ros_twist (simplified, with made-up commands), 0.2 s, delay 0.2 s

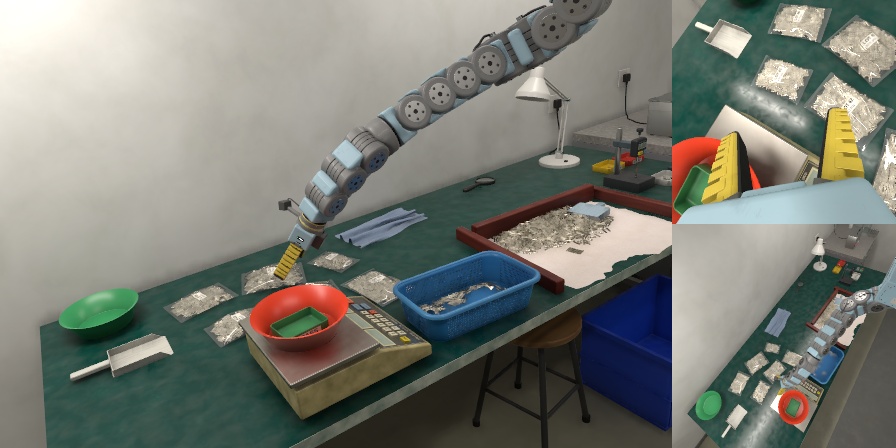R -544 344 940, -39 41 -82, 74 68 -1, 92. Base. Camera -957 -754 1503, 42 83 -37, 86 -50 -13

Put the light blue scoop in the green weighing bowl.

twist: {linear: {x: 0.118, y: 0.083, z: -0.057}, angular: {x: -0.05, y: -0.06, z: -0.70}}
gripper: {position: 0.092}
cmd_vel: {linear: {x: 0.000, y: 0.000}, angular: {z: 0.00}}
